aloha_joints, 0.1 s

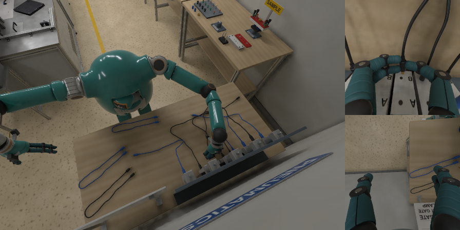R joints -12 99 58 108 110 -114 -64, 315 -464 256, 0 0 -100, 0 100 0, 126, tips 0 -75 146, 12 74 147, -12 74 147. L joints 70 60 -38 78 68 -91 -61, 605 351 40, 18 1 -98, -5 100 1, 7, tips 0 13 129, 12 -10 130, -12 -11 130. Torso joints 447. Base. Camera 709 23 974, -42 20 -88, 40 92 2
[1.219, 1.044, -0.662, 1.356, 1.187, -1.588, -1.066, 0.05, 0.000, 0.013, 0.129, 0.012, -0.010, 0.130, -0.012, -0.011, 0.130, -0.214, 1.736, 1.010, 1.890, 1.914, -1.983, -1.115, 1.00, 0.000, -0.075, 0.146, 0.012, 0.074, 0.147, -0.012, 0.074, 0.147, 0.447, 0.000, 0.000, 0.000]

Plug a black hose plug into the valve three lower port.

[1.226, 1.034, -0.667, 1.333, 1.178, -1.579, -1.076, 0.00, 0.000, 0.002, 0.122, 0.012, 0.002, 0.122, -0.012, -0.001, 0.125, -0.214, 1.735, 1.010, 1.890, 1.915, -1.983, -1.115, 1.00, 0.000, -0.075, 0.146, 0.012, 0.074, 0.147, -0.012, 0.074, 0.147, 0.447, 0.000, 0.000, 0.000]
